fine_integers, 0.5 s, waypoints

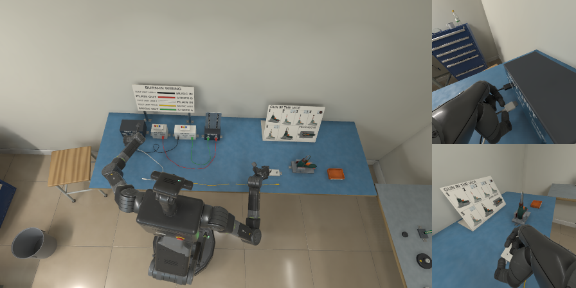R 463 -437 171, 58 28 -76, 43 -90 0, 14, tips 18 27 107, 17 67 108, 7 44 74, -10 41 66, -21 39 59. L 549 508 33, 36 5 -93, 15 -99 0, 4, tips 17 -33 107, 18 -58 108, 7 -45 63, -11 -43 56, -22 -41 51. Base. Camera -285 -205 1710, 49 5 -87, 19 -98 5
46300,-43733,17136,-27438,-6185,-10025,1369,1771,2686,10676,1719,6725,10796,665,4384,7443,-992,4051,6591,-2106,3932,5919,54906,50840,3263,-30545,-2326,-5753,374,1747,-3279,10700,1835,-5818,10820,666,-4487,6291,-1060,-4343,5565,-2219,-4148,5085,0,0,0

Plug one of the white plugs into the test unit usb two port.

46242,-43755,17147,-27421,-6179,-10042,1385,1769,2692,10675,1717,6718,10798,665,4389,7368,-994,4049,6601,-2076,3936,5925,55966,51022,3468,-30537,-2243,-5759,0,1748,-3747,10431,1933,-5231,10522,666,-4489,6314,-1036,-4330,5574,-2148,-4148,5160,2,-4,-1
